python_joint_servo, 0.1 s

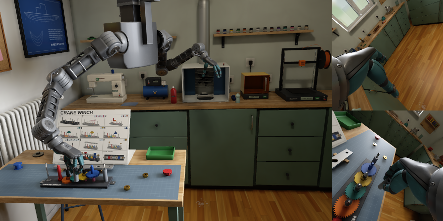R joints -44 47 36 70 106 -59 -89, 208 -680 104, 0 -1 -100, 90 43 -1, 11, tips 15 34 123, 24 61 125, 7 60 124, -10 42 58. L joints -39 28 50 144 56 -82 -1, 303 439 354, 0 0 -100, -100 0 0, 96, tips 15 12 123, 21 -106 124, 4 -106 125, -13 -107 122. Torso joints 568. Base. Camera 1159 -1285 660, -57 77 -28, 81 58 -5
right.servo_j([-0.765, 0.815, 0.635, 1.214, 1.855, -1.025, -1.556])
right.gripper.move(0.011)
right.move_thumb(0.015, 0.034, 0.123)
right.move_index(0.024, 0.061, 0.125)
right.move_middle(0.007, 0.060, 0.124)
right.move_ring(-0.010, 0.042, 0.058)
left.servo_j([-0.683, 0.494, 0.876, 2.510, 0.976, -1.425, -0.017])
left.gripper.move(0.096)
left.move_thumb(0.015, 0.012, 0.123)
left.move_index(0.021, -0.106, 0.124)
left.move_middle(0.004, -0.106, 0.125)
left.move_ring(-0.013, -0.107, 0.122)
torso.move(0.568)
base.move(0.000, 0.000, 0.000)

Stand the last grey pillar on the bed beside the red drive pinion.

right.servo_j([-0.904, 0.747, 0.775, 1.299, 1.868, -1.050, -1.536])
right.gripper.move(0.000)
right.move_thumb(0.016, 0.047, 0.119)
right.move_index(0.023, 0.054, 0.122)
right.move_middle(0.006, 0.054, 0.122)
right.move_ring(-0.010, 0.042, 0.056)
left.servo_j([-0.683, 0.494, 0.876, 2.510, 0.975, -1.425, -0.016])
